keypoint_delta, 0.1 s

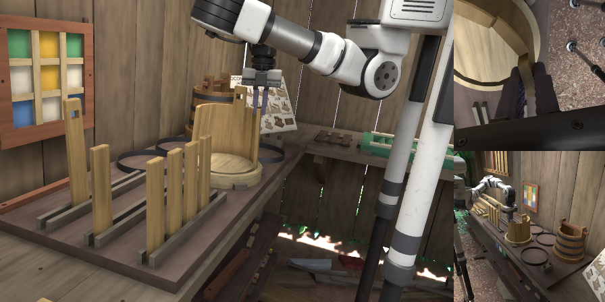R 115 192 1080, 5 100 -2, 99 -5 -16, 12. Base. Camera 430, 3 29 96, 100 -10 0

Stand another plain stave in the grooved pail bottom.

R500505500512499498488501502 B500500500
